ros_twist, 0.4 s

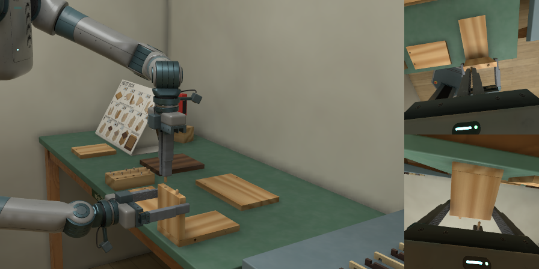R 541 -170 110, 87 49 -1, -49 87 0, 119. L 523 -145 184, 0 0 -100, 48 -88 0, 6. Base. Camera 525 -1381 599, 7 97 -25, 100 -7 3

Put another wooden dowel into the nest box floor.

right_twist: {linear: {x: 0.000, y: 0.000, z: 0.000}, angular: {x: 0.00, y: 0.00, z: 0.00}}
right_gripper: {position: 0.109}
left_twist: {linear: {x: 0.001, y: 0.000, z: -0.040}, angular: {x: 0.00, y: 0.00, z: 0.00}}
left_gripper: {position: 0.000}
cmd_vel: {linear: {x: 0.000, y: 0.000}, angular: {z: 0.000}}
